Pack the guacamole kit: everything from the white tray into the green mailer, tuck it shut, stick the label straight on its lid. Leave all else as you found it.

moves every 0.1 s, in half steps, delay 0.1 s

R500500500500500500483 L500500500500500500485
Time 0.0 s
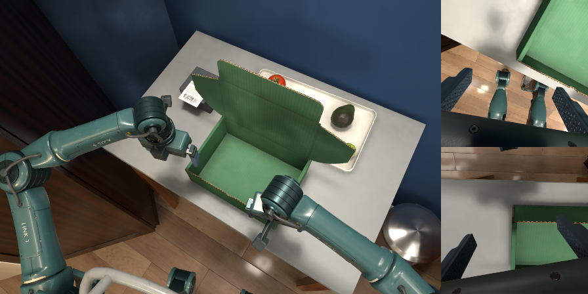C565 R513698291500600500405500531110e569655242 L450688332500600500595500469110e379645310

R493500505499510503500 L497486482500500496500
R481502512497524508468 L493462453500502489473
R472504515495534510500 L490446435501504485500
R470504518496536512469 L491442431501504485476
R471504520496536512500 L491442431501504485500
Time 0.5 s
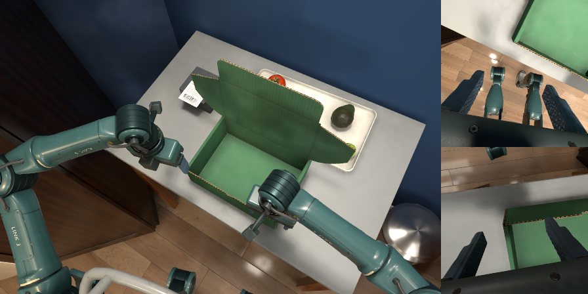C565 R509699293495600498412496548076e567655245 L449680321508600500594493468076e374643307

R470504518496536512469 L491442431500504483479e465480475
R470502518496536512500 L491442431498502484500e467480474
R472502517496534512482 L491442431499502485479e471482475
R473504519496534512500 L491444433501504485500e474484476
R471504520495536510500 L491444433500504483500e474486476
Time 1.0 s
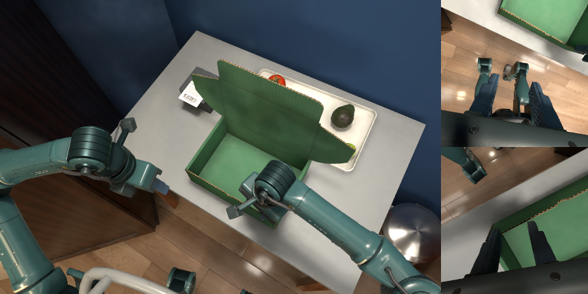C565 R500700299481598498437489577036e565656249 L446662301525597501591477465036e363637299

R471504520497536510500 L493458449499504487500
R471502520498536511500 L496482478499502496500
R471502520496536512500 L500498496
R471502520496534512500e494496507
R471502520496534512500e493492505
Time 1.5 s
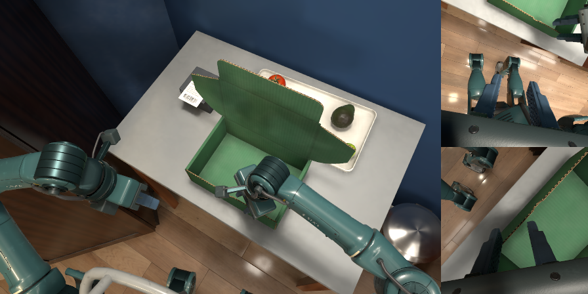C565 R492701304471596503468488594036e562656252 L446657294530596500589472464036e361636297

R471502520496536512500e494498507
R474504521496536512500
R474504521496536512500
R474502521496536512500
R472502522498536511500
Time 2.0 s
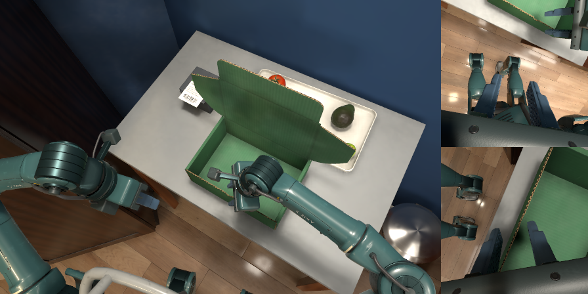C565 R485701310463592510503490599036e561656254 L446657294529596500589473463036e361636297

R472502522497536510500
R473502519495534510500
R474502521496534512500
R474502521496536512500
R474502521496536512500e488486507
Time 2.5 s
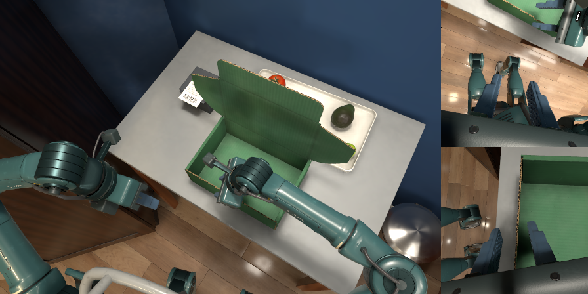C565 R477702315459589520537496593036e558655257 L446657294529596500589473463036e361636297

R474502521498536511500
R480502516499526509500
hold
R500500500498502501500
hold
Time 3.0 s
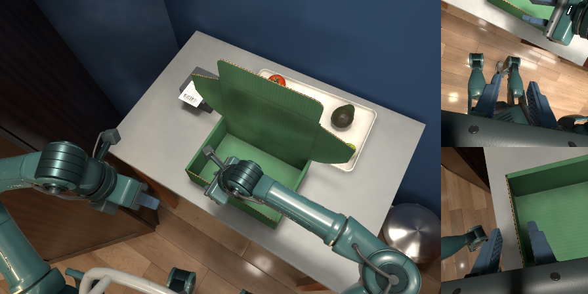C565 R473702319458586527553500585036e556653258 L446657294529596500589473463036e361636297

R500500500500500500500
R491518505
R478544510500500500495
R471554513
R475548514500500500494
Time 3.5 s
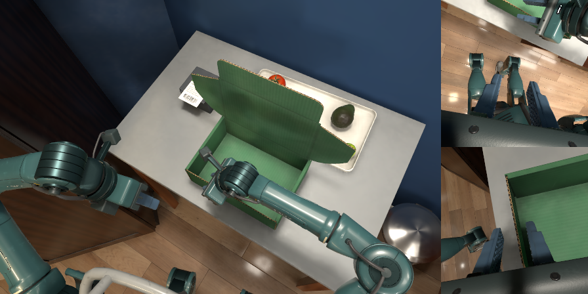C565 R469710320458587526553500585031e553656262 L446657294529596500589473464036e361636297

R481540512
R481540512
R486530509
R493514505
hold
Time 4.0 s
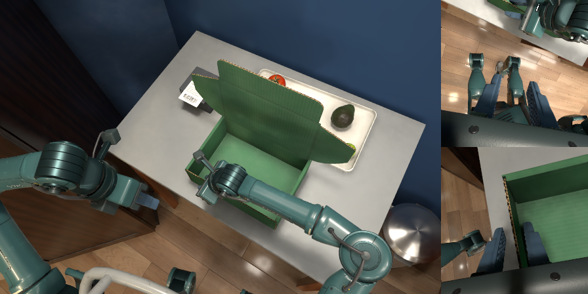C565 R465718323458587526553500585026e549659266 L446657294529596500589473464036e361636297

R500500500500500500474
hold
hold
hold
hold
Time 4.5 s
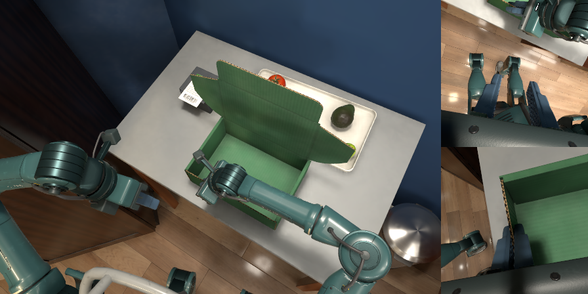C565 R465718323458587526553500585003e549659266 L446657294529596500589473463036e361636297

hold
R498500484500488500500
R494500468500478500500
R493500460500472500500
R492500456500468500500
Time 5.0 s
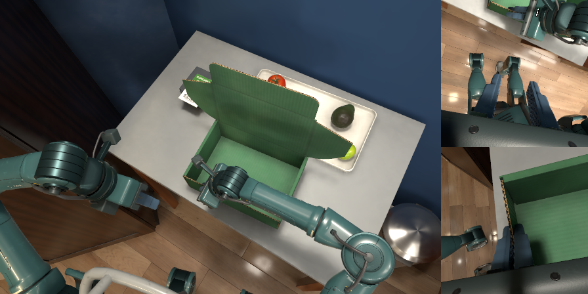C565 R464718317454587520541500591003e551661265 L446657294529596500589473463036e361636297

R496500456500466500500
R498500456500464500500
R501500457500462500500e509510495
R501500459500462500500
R505500464500464500500
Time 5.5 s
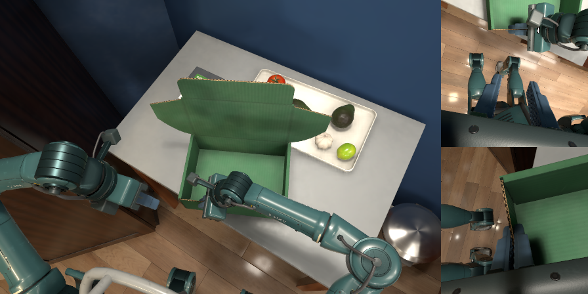C565 R464718306450587504507500600003e554665264 L446657294529596500589472464036e361636297

R509500467500464500500
R513500472500464500500
R515500477500464500500
R517500483500464500500
R519500488500464500500
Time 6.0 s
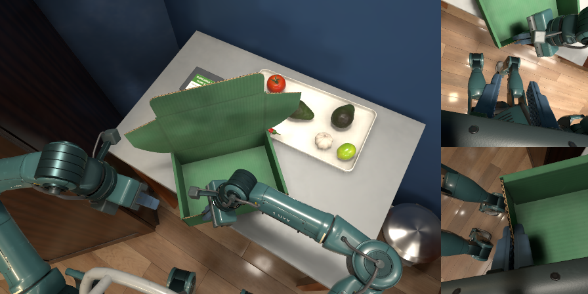C565 R468718298452586486473500596003e555669263 L446657294529596500589473463036e361636297

R521500492500462500500
R523500498500462500500
R525500503500464500500
R527500509500464500500
R528500513502464499500e485500512
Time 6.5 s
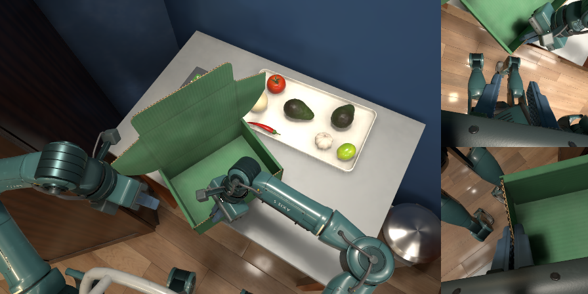C565 R474718298460586470440500580003e553672266 L446657294529596500589473463036e361636297

R528500517502464499500e479496517
R528500522500466500500
R526500524500468500500
R524500523502470499500
R521500520502474499527
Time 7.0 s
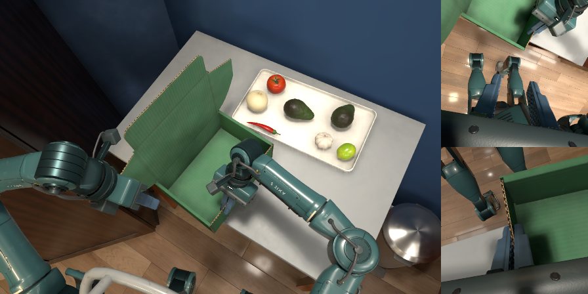C565 R482718304471586458418500557003e547672271 L446657294529596500589473463036e361636297

R511500513500486500500
R504502505500496500500
hold
hold
hold
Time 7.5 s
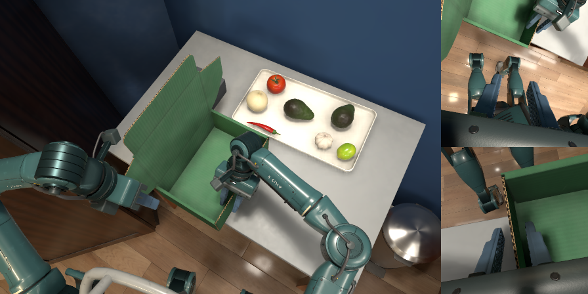C565 R483718305474586457414500551030e545673272 L446657294529596500589473463036e361636297

R503494501
R510464515502500499500
R521436526502500499504
R525434510503500501500
R530448482506500504510
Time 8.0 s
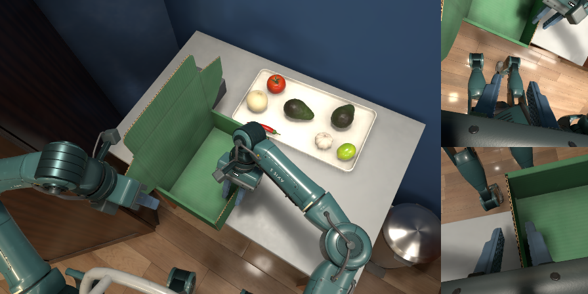C565 R487708308474587458414499552034e545668271 L445657294529596500589472464036e361636297

R535466450510502505500e561480453
R534476427511502506506e577488434
R534482416512500508500e578496425
R534482416514500508507
R535482418513502506500
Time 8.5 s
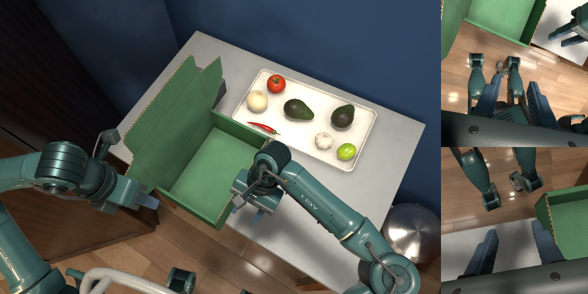C565 R495701292469589467415489552051e560665258 L446657294529596500589472463036e361636297

R534482416511502506507
R534482416512500508500
R532484421511500506500
R520490452506500504500
R506496483
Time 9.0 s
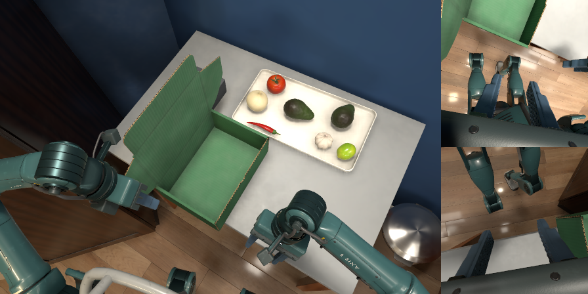C565 R504697270463590479417478551061e576667232 L446657294529596500589473463036e361636297

hold
hold
B500500501
B504502508
B512506522
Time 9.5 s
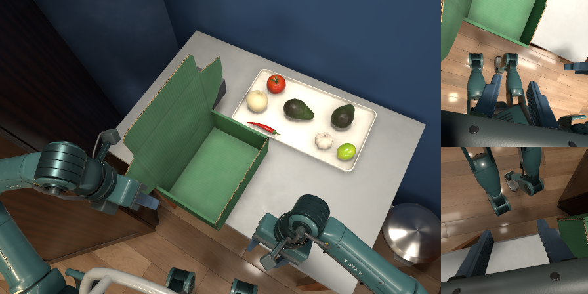C565 R504696271463590478416478550061e576667234 L445657294529596500589473464036e360636297

B520512539
B527516552
B531519562
B534520568
B535521569
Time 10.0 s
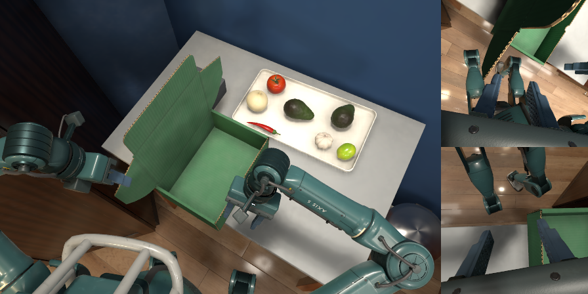C565 R486697298468590471408478532061e564667276 L424657309529596506595473483036e340636294

R500500500 B534520567
B530518560
B525515550
B519511537
B511506522
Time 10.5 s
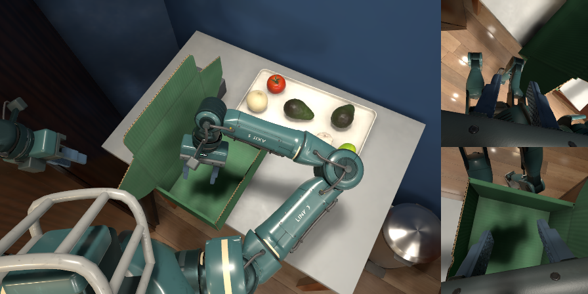C565 R462697322475590465403478512061e543667316 L398657320527596512596472503036e320636288

hold
hold
hold
hold
hold
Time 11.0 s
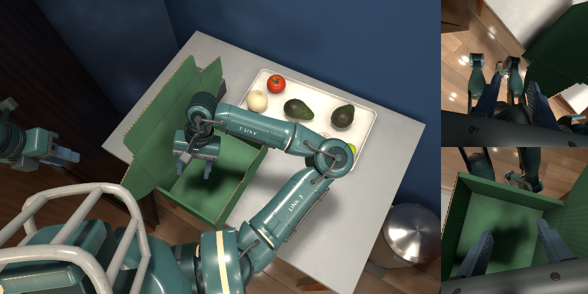C565 R461697323476590464403478511061e542667318 L397657320527596512596472504036e319636287

hold
R534504504498516501500
R566508511494532502500
R582508512493536503500
R580508512493536503500
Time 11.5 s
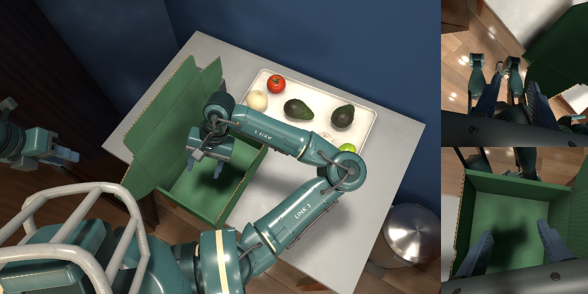C565 R472698324468589467407477530061e552671307 L397657320527596512596473504036e319636287

R578510513494538502500
R578510513494538500500
R580508512494536500500
R580508512494536500500
R578510513494536502500
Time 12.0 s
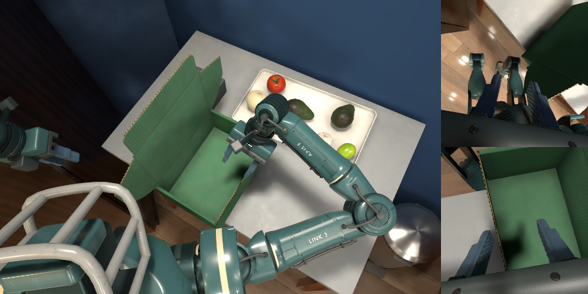C565 R494700328456586475424479561061e562675285 L397657320527596512596472504036e319636287

R579508515493536503500
R580506514492538501500
R580504514494538500504
R580502514494536502500
R580502514494536502500e505508464
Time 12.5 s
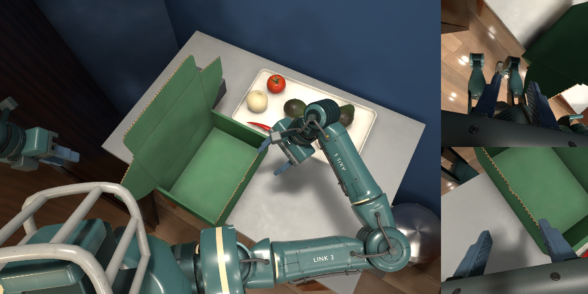C565 R515702332446583487451482585065e564677270 L397657320527596512596472504036e319636287

R580502514494536500500e503508469
R580500514494536500505e503504475
R580500514494538502500e501502480
R580502514494538502503e500502483
R580504514492536501500e500500489
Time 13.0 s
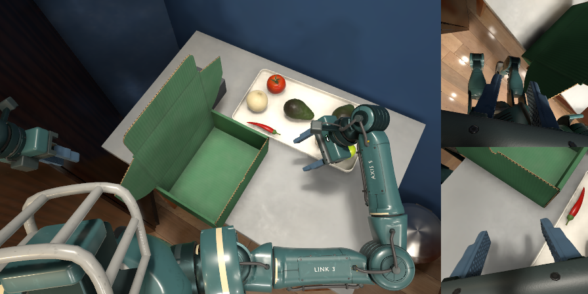C565 R535702335443582500481486597072e565678264 L397657320527596512596473504036e319636287

R580508514492536501500e499500492
R579514515494536502500e500500496
R579518515494538502500e499500498
R579524515494538500500e500500500
R576528514494536500500e503498501
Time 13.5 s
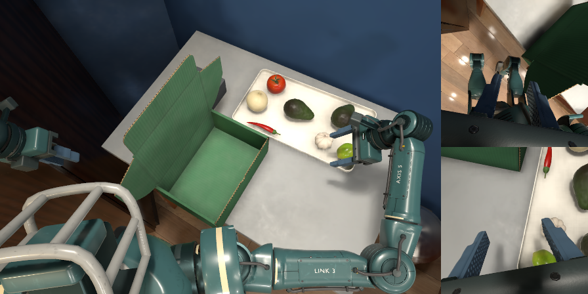C565 R560706340444581517519493598073e565678262 L397657320527596512596472504036e319636287

R576532514494536500500e502498506
R576534514494538502500e502498510
R578534513494538502500e501500515
R571530513494534500500e503500518
R543520507496522500500
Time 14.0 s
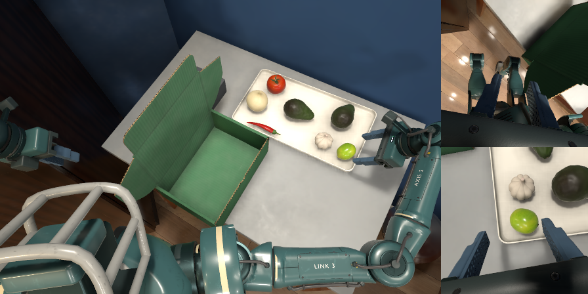C565 R580715343450582530551500586073e565678266 L397657320527596512596473504036e319636287

hold
R502500499
hold
R497504503
R480528510
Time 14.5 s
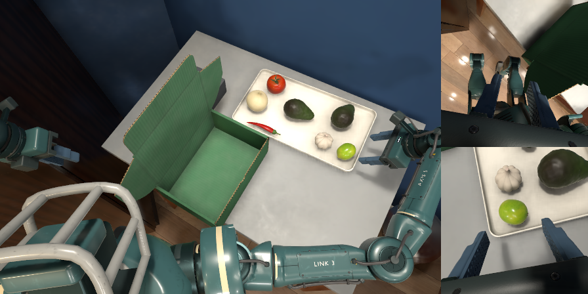C565 R582716344452582531554500584073e565678266 L397657320527596512596473504036e319636287

R464554518
R457564523
R462562523500500500497
R469552520
R478538515500500500497
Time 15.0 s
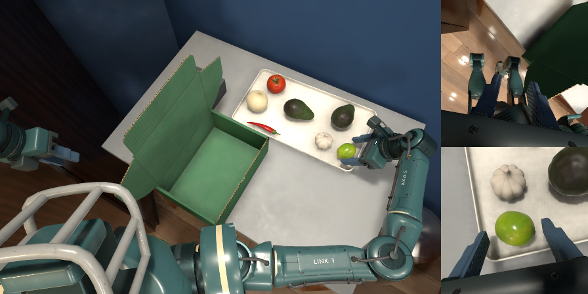C565 R572731349452582531554500584070e565678266 L397657320527596512596473504036e319636287

R488520507500500500497
hold
R500500500500500500496
R500500500
R500500500500500500497
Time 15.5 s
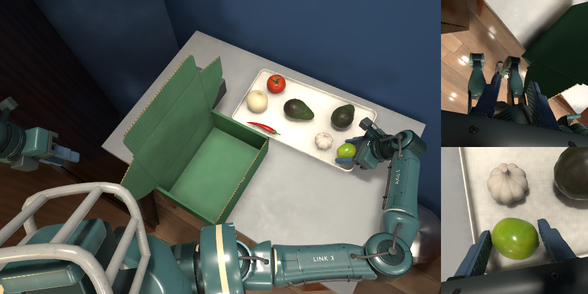C565 R571734350452582531554500584063e565678267 L397657320527596512596473504036e319636287

R500500500
R500500500500500500497
hold
R500500500500500500497
hold
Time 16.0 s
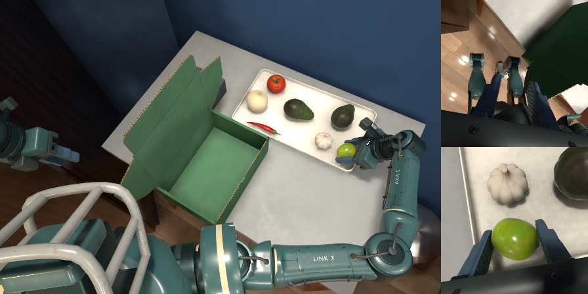C565 R570734350452582531554500584054e565678267 L397657320527596512596473504036e319636287

R500500500500500500497
hold
R500500500500500500497
R500500500500500500497
R500500500500500500497
R500500500500500500497
R500500500500500500497
R500500500500500500497
R500500500500500500497
hold
R500496500500500500497
R500478500
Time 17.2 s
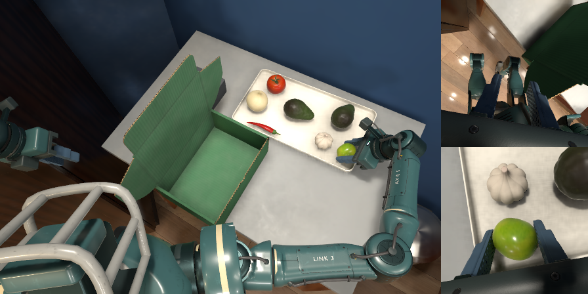C565 R571733350452582531554500584051e565678267 L397657320527596512596473504036e319636287

R500454500500500500497
R498424501
R496402500500500500497
R480402497500498500500e502502495
R459414494e502504493
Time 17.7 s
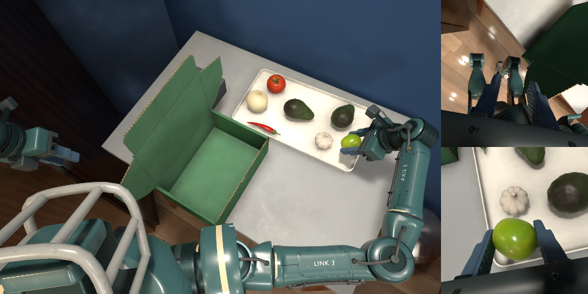C565 R569713350452582530554500584051e565677265 L397657320527596512596473504036e319636287

R437432492501496502500e501502487
R419448490501494502500e499502481
R406462489500492500500e499502481
R397470488500492500500e498502488
R392476488501492502500e499504492
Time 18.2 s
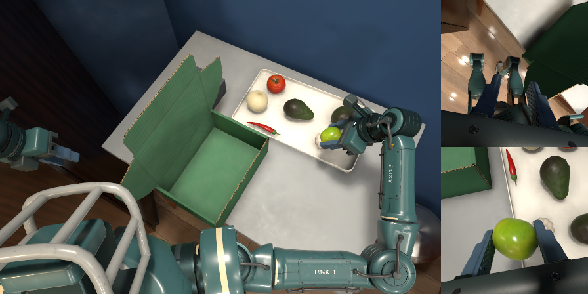C565 R546699347451582528549500587051e565678261 L397657320527596512596473504036e319636287

R392484486501492502500e499504496
R390490487501492502500
R389496485499492503500
R387500485499492503500
R387500485501492502500
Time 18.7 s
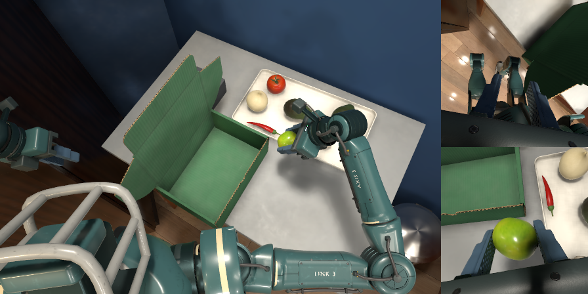C565 R516697343449582525543500590051e565678262 L397657320527596512596473504036e319636287

R387500485501492502500
R388500487499492503500
R388500487499492503500
R388500487500492500500
R387500485500492500500
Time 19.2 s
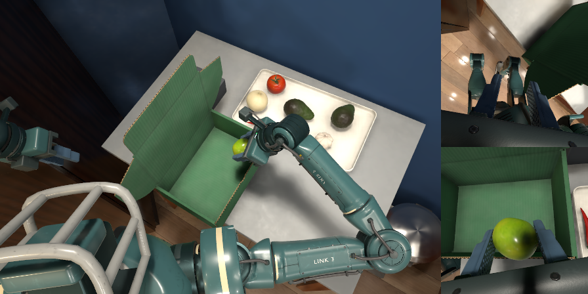C565 R486697339447582521537500593051e564676276 L397657320527596512596473504036e319636287

R389500485501494502500
R394502485501494502500e473482585
R399510487499492503500
R416530494
R437558498500496500500
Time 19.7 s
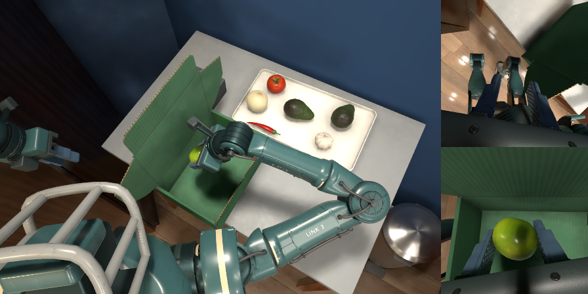C565 R458701336446582518531500595051e556673299 L397657320527596512596473504036e319636287

R461582504
R478600509
R485608512
R487606511
R490584508
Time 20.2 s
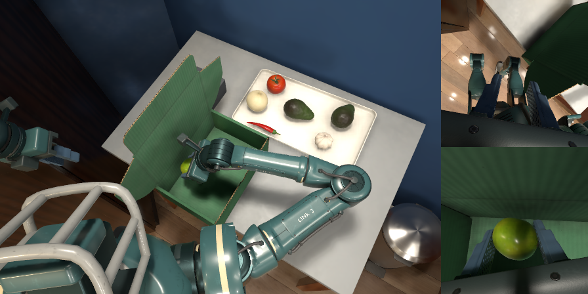C565 R451726338445582517530500595051e552681306 L397657320527596512596473504036e319636287

R496558506500500500513
R501530502e499502503
Re500496500
R501500502
R503494501
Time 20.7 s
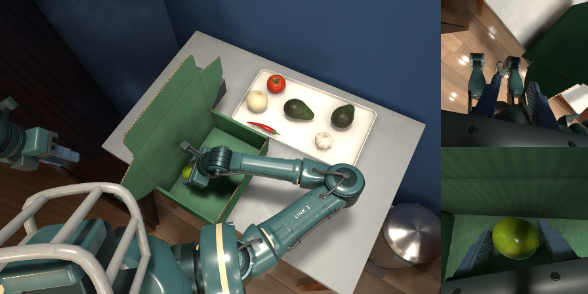C565 R450734338445582517530500595064e552683307 L397657320527596512596473504036e319636287

R507456497
R514414492
R517396489
R520398490
R528412496501496497500
